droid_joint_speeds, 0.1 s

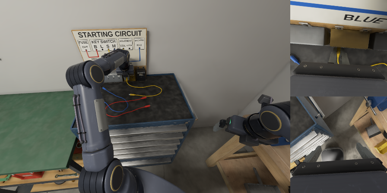R joints -8 -6 17 114 -27 63 31, 376 -176 148, 34 0 -94, 0 -100 0, 110. L joints 17 36 2 61 -27 58 21, 617 453 52, 30 17 -94, 51 -86 1, 11. Torso joints 504. Base. Head 25 45. Camera 46 35 560, 64 30 -71, 43 -90 0

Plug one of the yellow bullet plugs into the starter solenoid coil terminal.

[0.00, 0.00, 0.00, 0.00, 0.00, 0.00, 0.00, 0.00, 0.00, 0.00, 0.00, 0.00, 0.00, 0.00, 0.00, 0.75, 0.000, 0.000, 0.000, 0.00, 0.00, 0.00]
